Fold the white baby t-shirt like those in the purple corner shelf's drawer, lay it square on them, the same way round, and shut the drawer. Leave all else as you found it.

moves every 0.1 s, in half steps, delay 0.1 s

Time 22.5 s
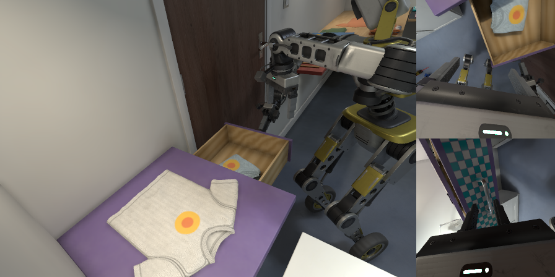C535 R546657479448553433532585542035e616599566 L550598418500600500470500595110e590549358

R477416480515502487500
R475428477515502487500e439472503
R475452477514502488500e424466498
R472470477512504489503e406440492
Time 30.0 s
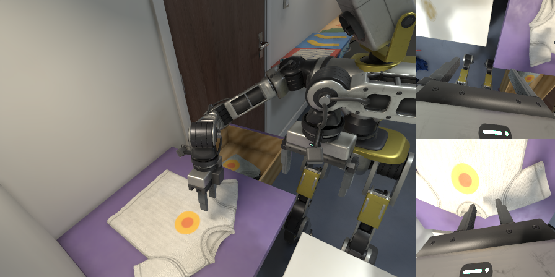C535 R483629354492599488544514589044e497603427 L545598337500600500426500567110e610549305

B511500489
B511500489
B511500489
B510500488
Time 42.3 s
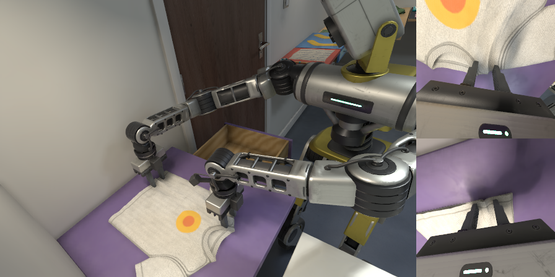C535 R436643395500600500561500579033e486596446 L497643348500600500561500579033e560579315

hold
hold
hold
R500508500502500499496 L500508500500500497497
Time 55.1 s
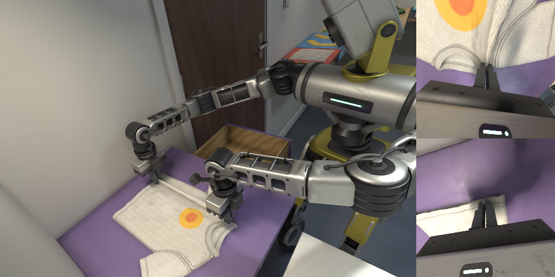C535 R436642395500600501561499579005e486596446 L497643349500600500561500579005e560579315

R500464503498498501500 L502466499
R503458503497500503500 L502460499
R505456503497502503500 L503458497498502501500
R510454505497504503500 L504456499497504503500
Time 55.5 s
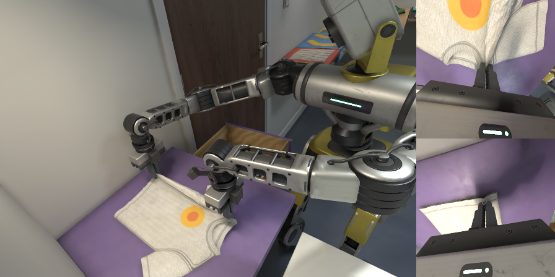C535 R436633396499600499561502579005e485592448 L497634348499600500561501579005e561574313

R514456504495504504500 L507456499494504502500
R515456508495504504500 L510456499494502502500
R518456508495504504500 L510458499495502504500
R518458508495504504500 L510458499497504503500e509466492
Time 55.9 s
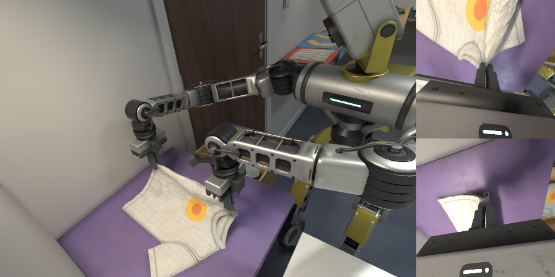C535 R439625397496600496563506577005e486590451 L499626348497600496563505578005e561570312

R519460510496504501500 L511458501497504503500e509468492
R519460510494504502500 L514458501495504504500
R521460508495502504500 L514460501494504505500
R522460510495502504500 L514460501493504504500
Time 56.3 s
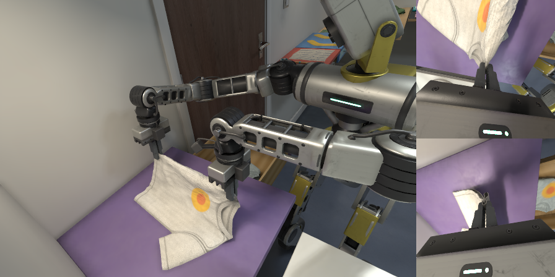C535 R443616399494599492565510575005e487588456 L501617348494600494565509576005e563564310

R522462510494504505500e509476532 L517460501494504505500
R525464510494504505500 L520462504495504504500
R526464512495504504500 L521462506495502504500
R526468512495504504500 L520466504495502504500
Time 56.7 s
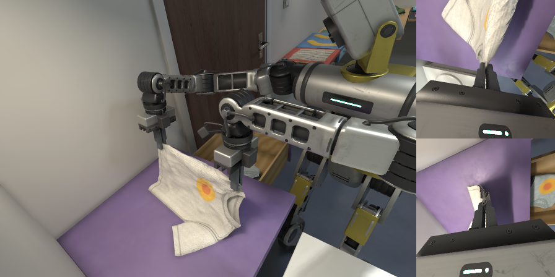C535 R449607401489599488566516573005e489583463 L506607349490599489566515573005e566558308

R523472511495504504500 L520470504495504504500
R519478507 L517478504494504502500
R512484505498502501500 L511482504
R505492503498500501500
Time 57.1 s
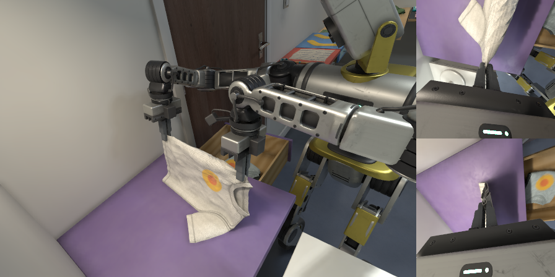C535 R453602403487598486567519571005e490582467 L509602350487598486568519571005e568555307

L502498499
hold
hold
hold
hold
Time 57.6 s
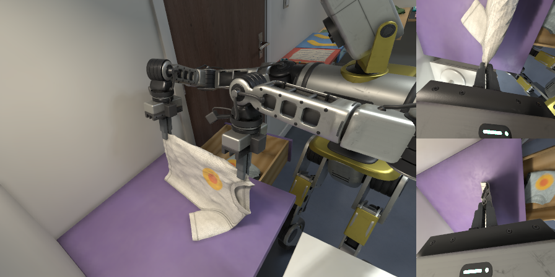C535 R454602403486598486567520571005e491581467 L509602350487598486568519571005e568554307

hold
R504494502498502501500 L503494500500500503500
R508488503 L506488500498502504500
R512480505497502503500 L510480502497502503500
R514474507495502504500 L511474504495502504500e510478499
R518470508495502504500 L511470504495502504500e511474501
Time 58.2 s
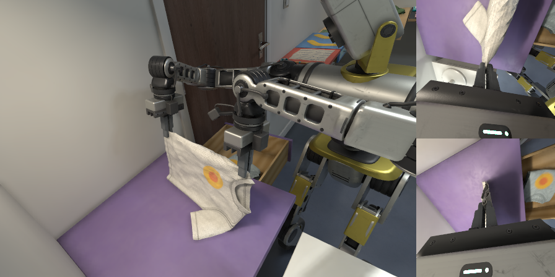C535 R456599404485598484568522570005e492580469 L511599350485598485568521570005e569551307

R521466508495504504500 L514468504495504504500
R519466507495504504500 L514466504494504505500
R519468507494504505500 L514466504495504507500
R519466510494502505500 L515466502495502507500
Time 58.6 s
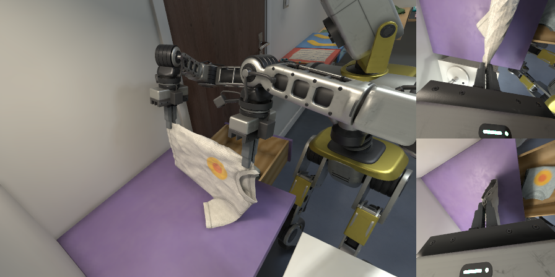C535 R459592405482597482569526568005e493579471 L513592351481597482569526568005e571547307

R519466510497502505500 L514466501495502504500
R521466508497504505500 L514466504495504504500
R521466508494504505500 L514468504494504505500
R519466510495504504500 L515466502494504505500
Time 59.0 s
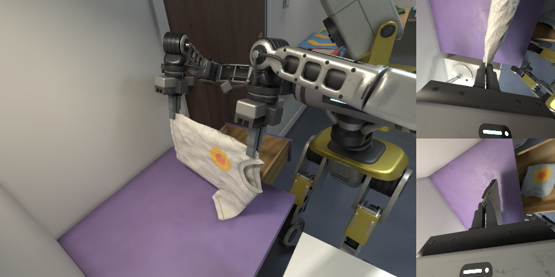C535 R464585407477595479569531565005e494577473 L516585351477595479569531566005e573543307

R519466510495504504500 L514466504495502504500
R519468507494502505500 L513466502495502504500
R521468508494502505500e509486511 L514466504494504505500
R518468508495504504500e505484503 L513468502495504507500
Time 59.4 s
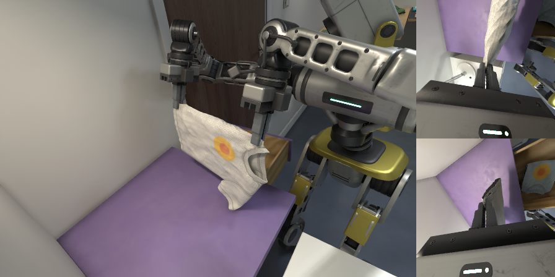C535 R468577409472593475569537562005e495574475 L519577352473593476569537562005e576538308

R517472507497504503500e503488503 L513474502497502505500e522470504
R512480505497502503500e501492502 L508480501497502503500e522468507
R510484505e503492503 L507484502e517474507
L503492500498500501500
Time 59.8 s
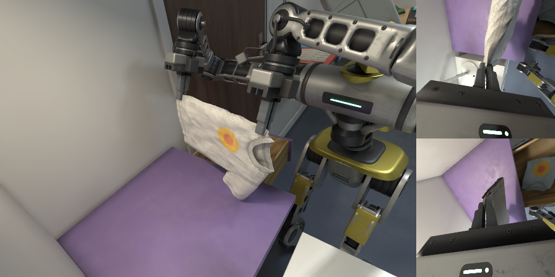C535 R472571411470591473569540559005e496572475 L522572352469591474569541560005e580532309

R500498500
hold
hold
hold
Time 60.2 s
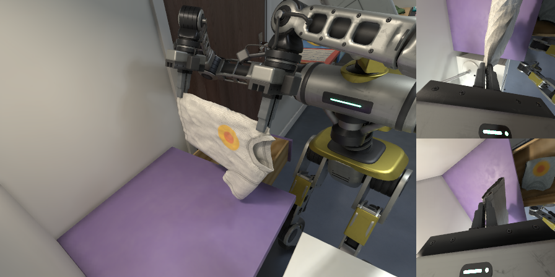C535 R472571411470592473570540560005e496572475 L522571352468591473569541560005e581532309

hold
hold
hold
hold
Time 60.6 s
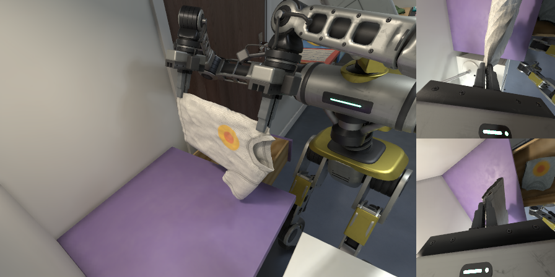C535 R472571411470592473570540560005e496572475 L522571352468591473569541560005e581532309

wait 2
R499504498 L499506498
R496510495 L495512497
R491518492 L491516492502500499500
R488522489501500502500 L489522491
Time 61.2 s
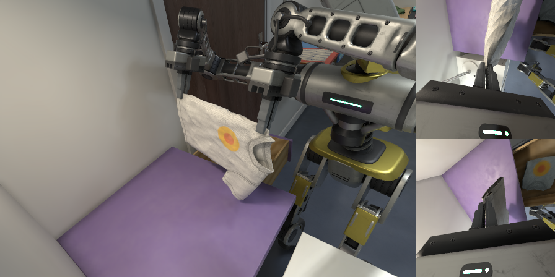C535 R472572410470591473570540559005e496572476 L521572352468591473569541560005e580532308

R485524486 L487524488500500497500
R482524486 L482524486
R481524485502500499500 L478522484502502499500
R480522483 L479522482503500497500
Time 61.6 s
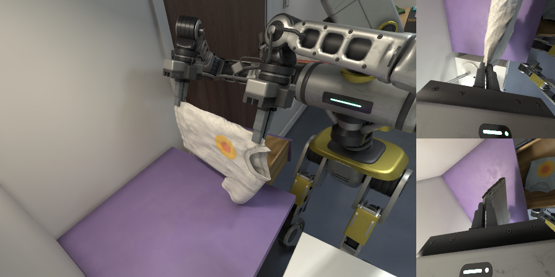C535 R468578407469592474569540560005e496574475 L518578349470592474570540560005e578536307

R477520480502500499500 L480520480
R476518481502502499500 L479520482502500499500
R477518480502500499500 L477520480
R479520482502500499500 L477520480502500499500
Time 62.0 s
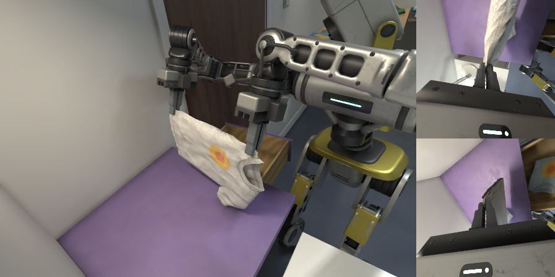C535 R463582403471592475570538560005e493575472 L513582345471593476570538560005e577540305

R479522482502500499500 L479520482502500499500
R480522483502500499500 L480520483502500496500
R479520482502500499500 L480522483
R479520482500500497500 L480522483502500499500
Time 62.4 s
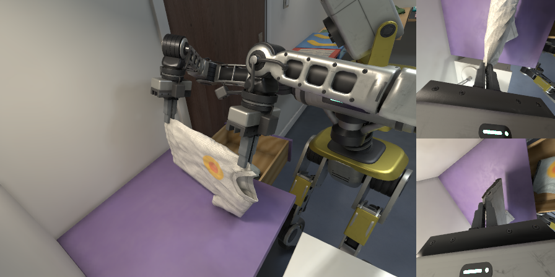C535 R459587399472593477571537561005e491576468 L509586341474594477571535561005e575543304

R480522483503500497500 L480522483e496510498
R480522483 L480522483502500499500e497506500
R480522483502500499500 L480522483e494512500
R480522483500500497500 L480522483503500497500
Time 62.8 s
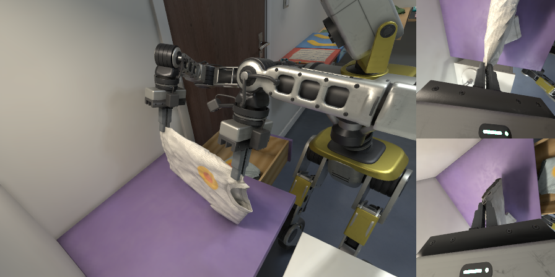C535 R454591395473594478571534561005e489578465 L504591338474594478571534561005e574546304

R480522483 L480522483
R479522482502500499500 L480522483502502499500
R480522483 L480522483502502499500
R481522482502500499500 L480524483502500499500
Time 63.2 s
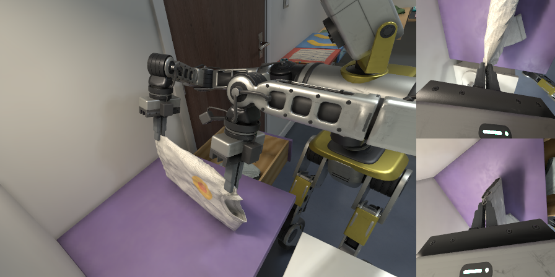C535 R450595392475594479572533562005e488579462 L500596334476595479572532562005e572549304

R480524483503500497500 L480524483502500499500
R480524483 L481524482502500499500
R480524483502500499500 L481522482502500499500
R481524485502500499500 L481524485500500497500
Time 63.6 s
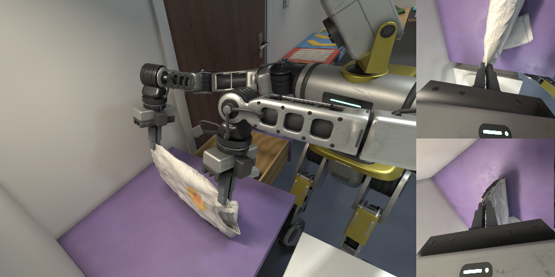C535 R446601388477595480572531562005e486581457 L496601331477595481573530562005e571553304

R481524485 L481524485500500497500
R481524485502502499500 L481524485503500497500
R483522483502500499500 L483522483
R485518486502500499500 L485520486502500499500
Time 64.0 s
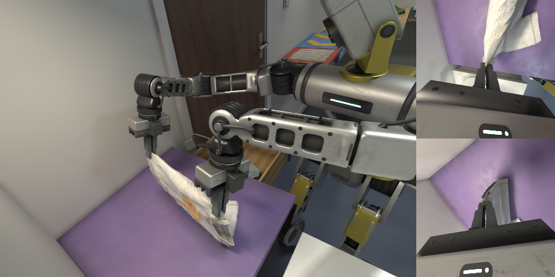C535 R442606385478596481573529562005e485583453 L492606327479596482573528562004e568557305

R488514489502500499500 L489516491
R492512494 L492510494
R496506495 L496506495
L499502498
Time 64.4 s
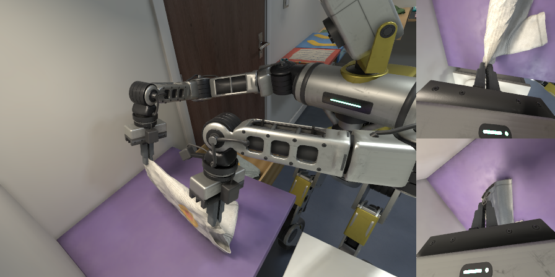C535 R439609383479596482573528563005e484583450 L489609325480596483573527562004e567559306

hold
hold
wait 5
R503502503 L503502503
R507504508 L507504505
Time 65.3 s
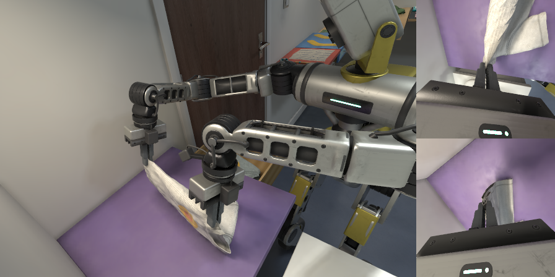C535 R439609382479596482573528563005e484584450 L489610325479596483573527562004e567559306

R512508511497500503500 L511508509497500503500
R516510512495500504500 L516510512495500504500e509492489
R519512515495500504500 L519512515497498505500e509490489
R519512515495500504500 L519512515497498505500
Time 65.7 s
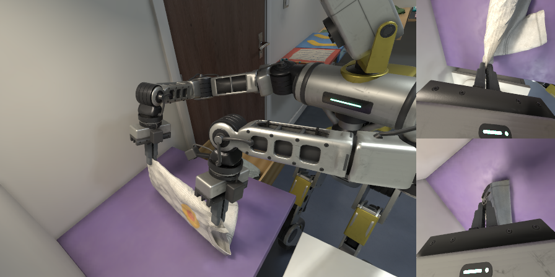C535 R442611385477595480572530562005e486584454 L492611327477595481573530562004e568559305

R519514515495500504500 L518514514495500504500
R517514517495500504500 L518514514494500505500
R516516515495500504500 L518516514494500505500
R518516514495500504500 L518516514495500507500
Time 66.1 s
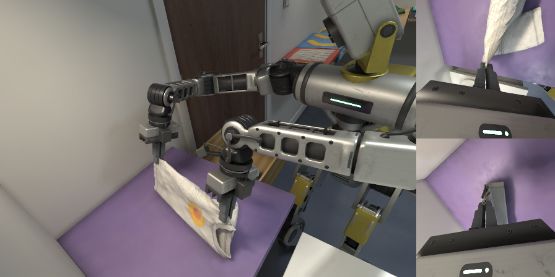C535 R446615389473593477571536561005e489585464 L496615330473593476571536561005e570558302

R518518514497500505500 L516518515497500505500
R516518515495500507500 L516518515495500504500
R516520515494500505500 L516518515495500504500
R516520515494500505500 L516520515494500505500
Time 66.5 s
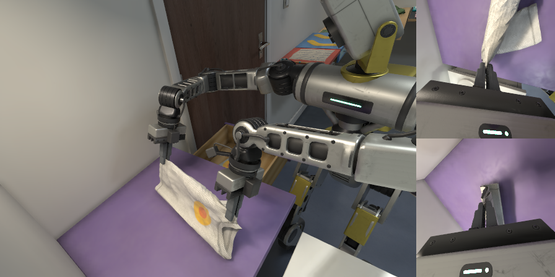C535 R449618391470592474570540560005e492584469 L499618333470592474569540560004e571559301

R516520512495500504500 L516520512495500507500
R516520512497500505500 L515520514497500505500
R516520512495500507500 L516520512495500504500
R515520514494500505500 L515520514495500504500
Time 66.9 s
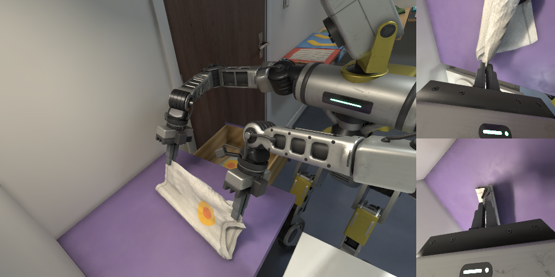C535 R453622394466589471568545558005e497582476 L503623336466589471567545559004e571559301

R515520514495500504500 L515520514494500505500
R515522514495500504500 L513522512497500505500
R513522512495500504500 L513522512497500505500
R513520512495500507500 L515520511495500504500e495500507
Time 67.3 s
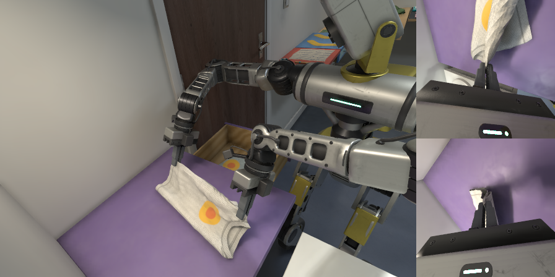C535 R456628397462587467566550556005e502579483 L506628339462587468565550557004e569561302

R515522511497500505500 L515520511495500504500
R515522514495500504500 L513520512497500505500
R513522512495500504500 L513524512495500504500
R513522512495500504500 L513524512494500505500
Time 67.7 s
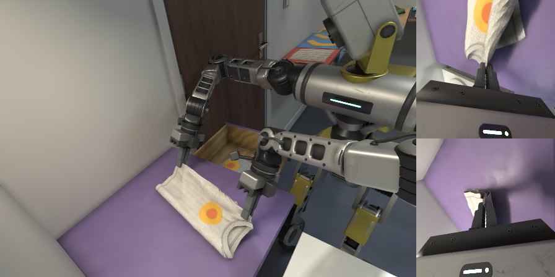C535 R459632400460584465564554555005e505576486 L509632341459585465564553555004e569561303

R512522511495500507500 L513522512494500505500
R515524511495500507500 L514522509497500505500
R512522511495500504500 L512522511497500505500
R509520508497500503500 L511520509
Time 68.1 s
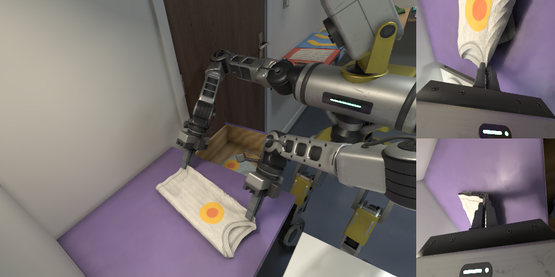C535 R462637402456581462562558553005e509573489 L512637344456581462561558553004e566565305

R508516506497500503500 L507514508497500503500
R507510505 L505510503
R503506503 L504506502
hold
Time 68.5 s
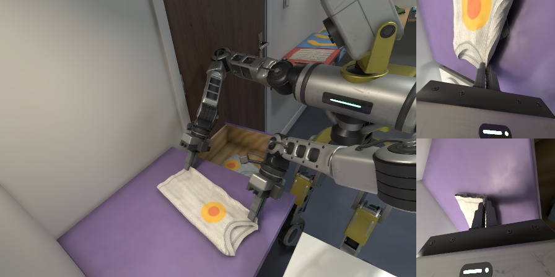C535 R463639403455580461561560552005e509572490 L513639345455580461561560552004e565566307

R500500500
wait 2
R500500500498500501515 L500500500500500500515
R500498500 L501498502
R501496502 L501496502
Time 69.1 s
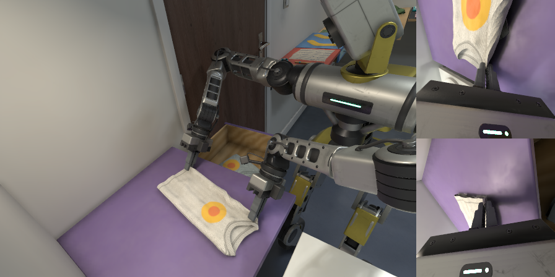C535 R463640403455580460561560552019e510571490 L513640345455580461561560552020e565566307

R503494503 L503494503
R507488508 L504494505
R512482511 L507490508
R516472515 L511484509
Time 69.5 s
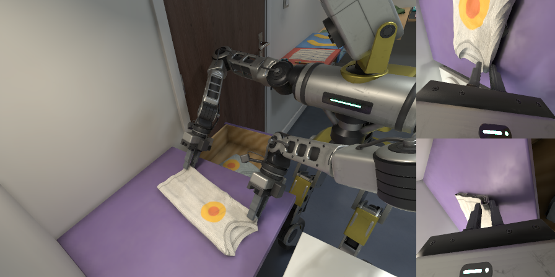C535 R464638404455580460561560552020e511570490 L514639346455580461561560552019e565565307

R520466517503498500503 L512480511
R518470511506494500500 L513476512
R513476502510488499503 L513474512500500500503
R510480494513480499500 L512474511503500497500
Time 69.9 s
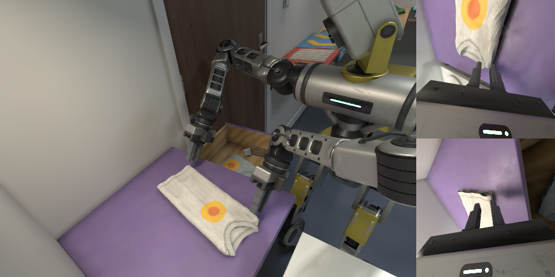C535 R468632407455580461560560554023e515565493 L516634348455580461561560552019e565563307

R508482488516474500503 L514474509505500493504e506480498
R508486485518472500500 L515474508509500489500
R508488482520474498503 L515474508512500487503
R507488478520474498500 L512474508512500487500
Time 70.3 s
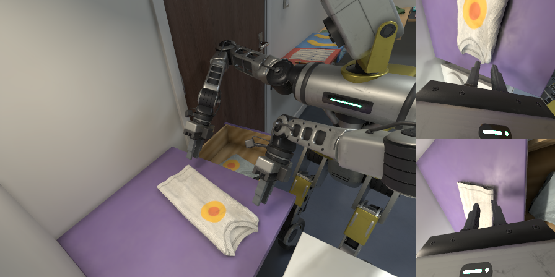C535 R470628405463586464547551572030e512567491 L520628350459584465564554555028e568559305

R506488476518474500500 L512472508511500485503
R506492476518472500500 L514472507511500485500
R507492475518472500505 L514470507512500487503
R506494473518474500500 L514470507512500487500
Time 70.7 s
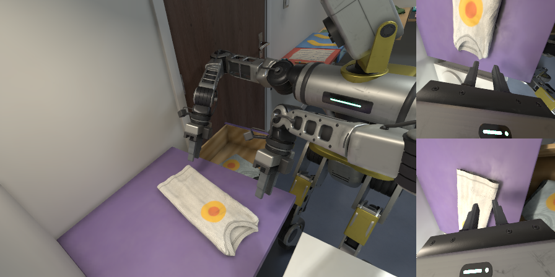C535 R472625399470591470531539586035e504576485 L523622352469591473569542559034e570557302

R505494472520474501503 L512470505512500487504
R505496472520474501500e461534452 L512470505512500484500
R505498472518474500500e465530451 L513470502512500484503
R507500472516472500500 L513470502512500487500
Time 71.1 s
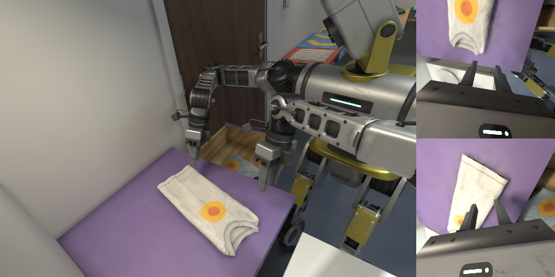C535 R473624393475594477513526596038e496584475 L525615353479596482573528562041e572557300

R507502472513472497505 L513468502512500487500
R506502471513472497500 L510470502511500488500
R508504469512470495500 L508472501509500489503
R509506468512470495500 L507478499508500491500
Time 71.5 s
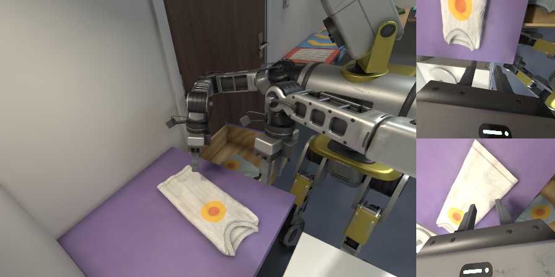C535 R474625387482597483493516598043e491589465 L528609354488599490575516564044e574556298

R508504467510470494505 L506486500505500493500
R507506465510470494500 L503494500502500496500
R507508465512470495500
R507510465512470495500
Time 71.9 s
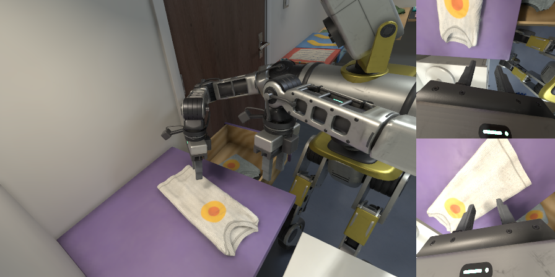C535 R476626380490599487471509595048e487592454 L529606354492599493576510565044e574556298

R507510462509470495504
R505512461509470495500
R505512461510470496500
R505512463510472496500e491494450
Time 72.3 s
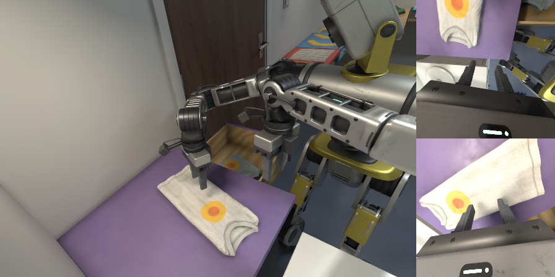C535 R477628373495600492453504588052e485593446 L529606354492599493576510565044e574556298

R504512468509476495503e491484460
R503510473507480496500
R503508482504486499500
R502504490 L500500500
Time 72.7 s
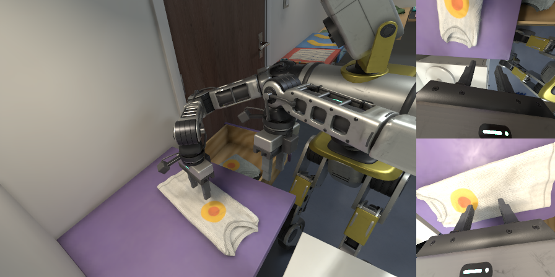C535 R478630366499600499437500578055e483592436 L529606354492599493576511565044e574556298

R500500497500498500500
hold
hold
R500504500
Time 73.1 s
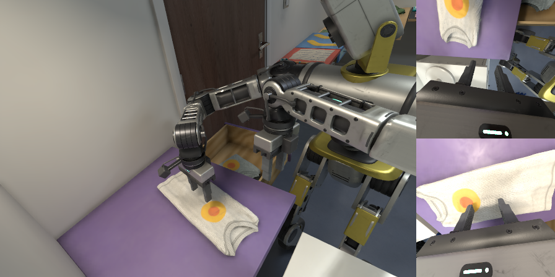C535 R478631365499600500435500576055e483592435 L529606354492599493576511565044e574556298

R500510500
R501516502
R501522502
R501526502
